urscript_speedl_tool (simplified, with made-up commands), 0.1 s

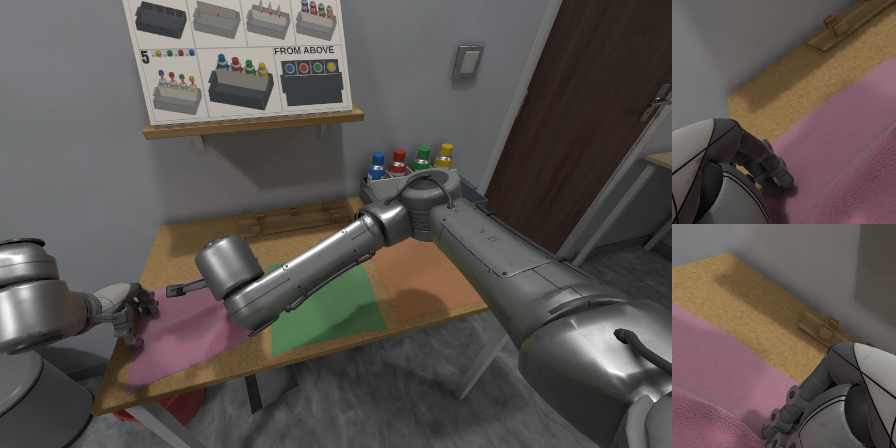R -210 500 377, -5 100 -1, -24 0 97, 0, tips 18 44 133, 26 53 136, 6 56 132, -12 52 132. L -400 518 316, 3 100 2, 24 1 -97, 55, tips 13 -15 135, 25 -87 136, 7 -87 136, -11 -87 131. Base. Head -15 38. Camera 545, 0 62 79, 100 0 0

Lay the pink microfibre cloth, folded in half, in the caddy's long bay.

right: speedl(in_tool([0.004, 0.009, -0.015, 0.00, 0.00, 0.00]), a=5)
right: rq_move(255)
right: set_thumb([0.000, 0.000, 0.000])
right: set_index([0.000, 0.000, 0.000])
right: set_middle([0.000, 0.000, 0.000])
right: set_ring([0.000, 0.000, 0.000])
left: speedl(in_tool([0.000, 0.000, 0.000, 0.00, 0.00, 0.00]), a=5)
left: rq_move(118)
left: set_thumb([0.000, 0.000, 0.000])
left: set_index([0.000, 0.000, 0.000])
left: set_middle([0.000, 0.000, 0.000])
left: set_ring([0.000, 0.000, 0.000])
set_base([0.000, 0.000, 0.00])
set_head([0.00, 0.00])
